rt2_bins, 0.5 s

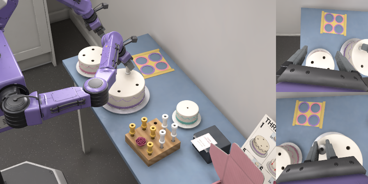R 639 23 138, 43 11 -89, 23 -97 0, 26. L 608 238 184, 46 -7 -88, -15 -99 0, 94. Base. Camera -41 -1410 1474, 33 65 -69, 89 -45 1

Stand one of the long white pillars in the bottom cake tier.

0 128 128 127 128 128 128 254 128 128 128 128 128 128 0 128 128 128
